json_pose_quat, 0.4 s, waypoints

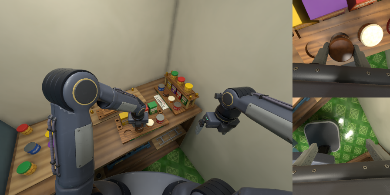R 310 -289 232, 0 0 -100, 0 -100 0, 110. L 432 49 73, 13 1 -99, 6 -100 0, 52. Base. Head 1 46. Camera 53 0 726, 69 1 -73, 1 -100 0
{"right": {"position": [0.310, -0.289, 0.232], "rotation": [0.000, -1.000, 0.000, 0.001], "gripper": 0.110}, "left": {"position": [0.432, 0.049, 0.073], "rotation": [0.001, -0.997, -0.028, -0.066], "gripper": 0.052}, "base": [0.000, 0.000, 0.000], "head": [0.013, 0.811]}

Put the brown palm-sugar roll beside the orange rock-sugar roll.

{"right": {"rotation": [0.000, -1.000, 0.000, 0.000]}, "left": {"position": [0.432, 0.050, 0.060], "rotation": [0.003, -0.998, -0.024, -0.066], "gripper": 0.042}}
